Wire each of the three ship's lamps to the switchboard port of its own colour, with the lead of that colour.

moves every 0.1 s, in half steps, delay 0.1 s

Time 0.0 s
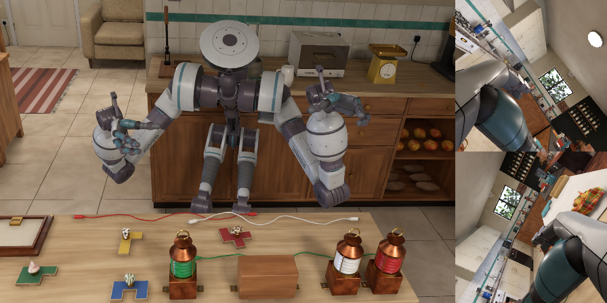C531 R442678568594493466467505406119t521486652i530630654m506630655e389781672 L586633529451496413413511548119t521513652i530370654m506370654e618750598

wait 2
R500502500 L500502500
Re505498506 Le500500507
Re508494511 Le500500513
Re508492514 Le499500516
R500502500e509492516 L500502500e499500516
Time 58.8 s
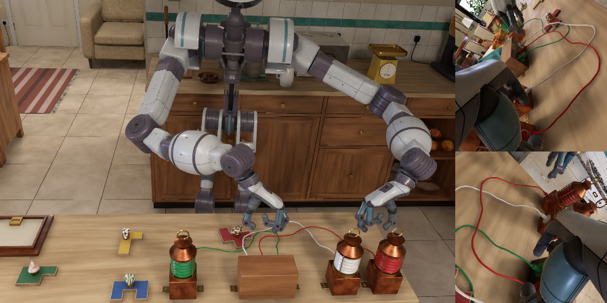C531 R542728514490595469599506486034t523521639i523597641m509555593e434694599 L635729521504595469596505528037t521481642i523402644m508446593e674671651

R498466557476520501500t500499502 L491466557478478487500
R499470551478518501500t500499502 L491470554482480489500
R500474543483516500500t501498501 L491476544483484490500
R499484531487512500500 L496484531487490492500
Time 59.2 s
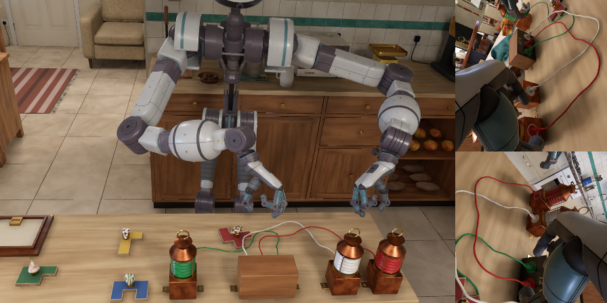C531 R541720526484587454595502470037t521519643i522599645m509555593e426699605 L634721533521588457590500544038t522482643i523402644m508446593e684654669

R500488517491506502500 L496490518492494496500
R500496507496502501500 L498494507
hold
hold
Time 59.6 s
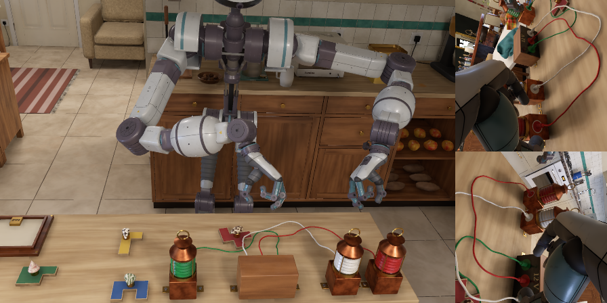C531 R541717531481584449594499465039t522517643i522599645m509555593e425701607 L633718537527584452587500549038t522482643i523402644m508446593e686647674

hold
hold
hold
hold
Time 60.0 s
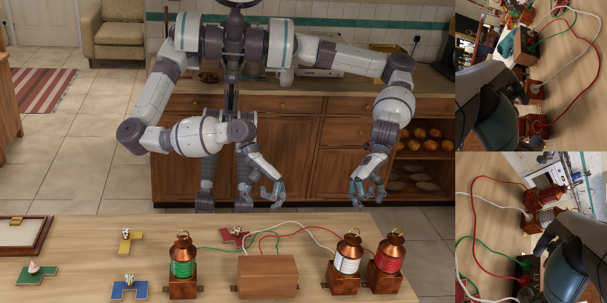C531 R541717531481584449594499465039t522517643i522599645m509555593e425701607 L633718537527584452587500549038t522482643i523402644m508446593e686647674

L498500501
hold
hold
hold
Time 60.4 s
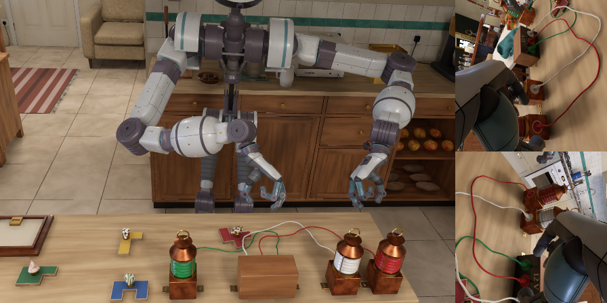C531 R541717531481584449594499465039t522517643i522599645m509555593e425701607 L633718537527584452587500549038t522482643i523402644m508446593e686647674

done
